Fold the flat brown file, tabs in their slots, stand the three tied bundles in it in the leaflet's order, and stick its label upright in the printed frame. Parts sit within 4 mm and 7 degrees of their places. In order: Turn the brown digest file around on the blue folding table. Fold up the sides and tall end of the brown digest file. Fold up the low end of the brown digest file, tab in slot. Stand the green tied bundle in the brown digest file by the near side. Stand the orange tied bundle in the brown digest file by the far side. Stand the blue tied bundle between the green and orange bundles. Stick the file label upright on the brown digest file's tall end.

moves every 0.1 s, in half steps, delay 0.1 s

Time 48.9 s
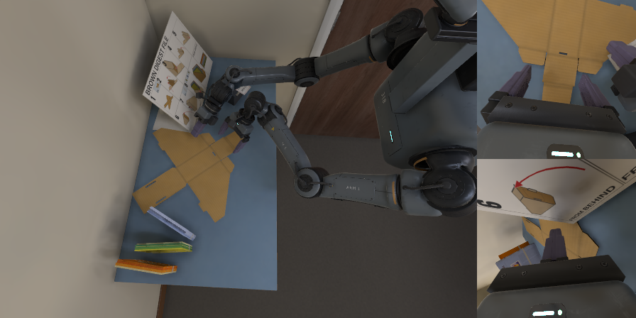C568 R459743377444564447544577547000e573700424 L496740366455583467441500581094e565696310

hold
hold
hold
hold
hold
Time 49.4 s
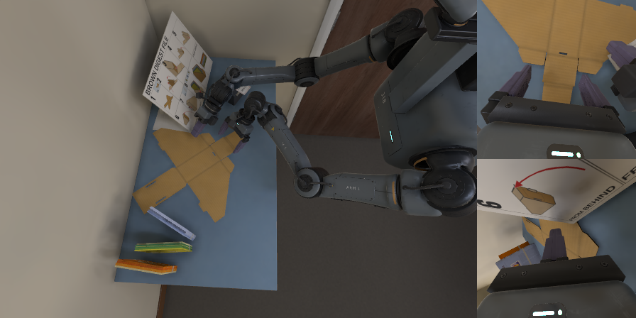C568 R459743377444564447544577547000e573700424 L496740366455583467441500581094e565696310

hold
hold
hold
hold
hold
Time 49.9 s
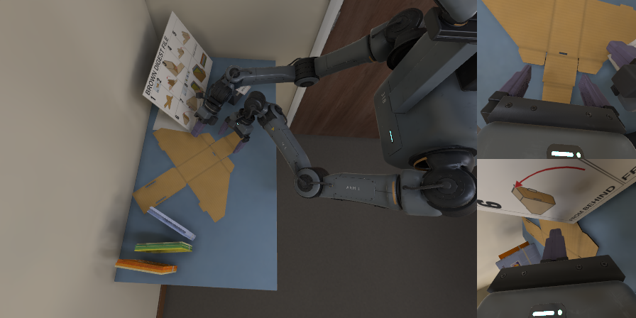C568 R459743377444564447544577547000e573700424 L496740366455583467441500581094e565696310

hold
hold
hold
hold
R497506497 L495510503
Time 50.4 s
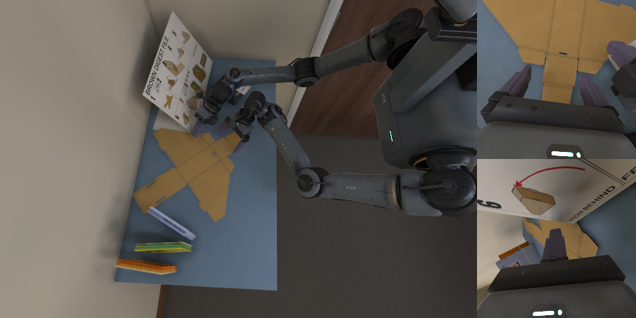C568 R459743377444564447544577547000e573700424 L496740366455583467441500581094e565696310

R496512494 L491520503501500498500
R494514494 L490528505
R492514493 L489530507
R492514493 L490528505
R493514496 L491524503
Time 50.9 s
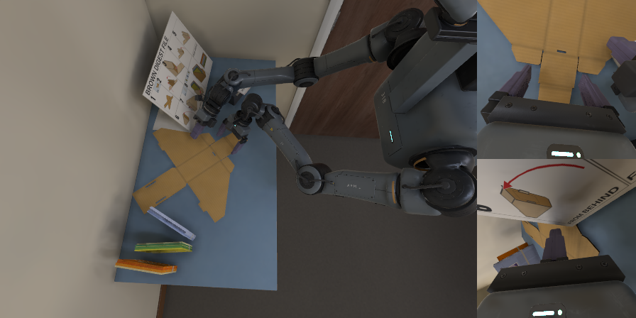C568 R457747375444564447544577547000e571698422 L493747367455583467441500581094e568697315

R495512496 L494522500
R496508499 L496518499
R496506501 L499512497
R497506503 L499508497
L498506499
